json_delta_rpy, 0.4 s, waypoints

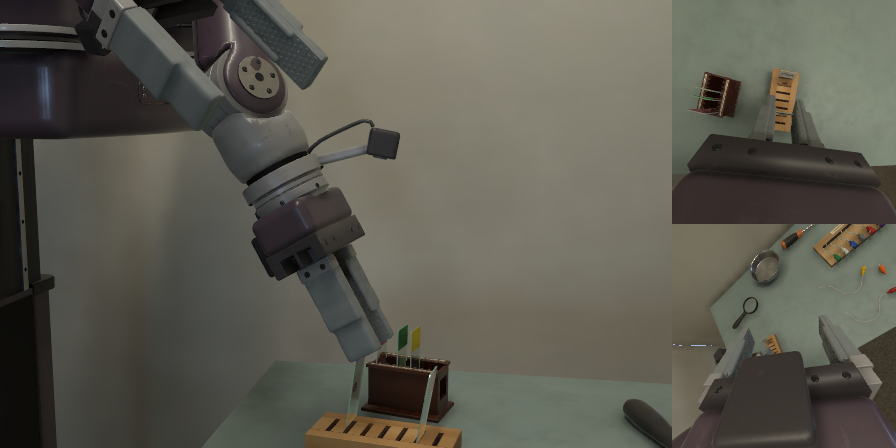R 324 -364 307, 72 -13 -69, -39 -89 -24, 94. L 373 -219 104, 49 -6 -87, -16 -99 -1, 25. Camera 470 -860 292, -19 97 -15, 98 19 0

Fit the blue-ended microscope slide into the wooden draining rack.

{"right": {"position": {"x": 0.0, "y": -0.2, "z": -0.1}}, "left": {"position": {"x": -1.0, "y": 0.0, "z": -9.0}, "rotation": {"roll": -0.1, "pitch": 0.2, "yaw": 0.0}, "grip": 0.22}}
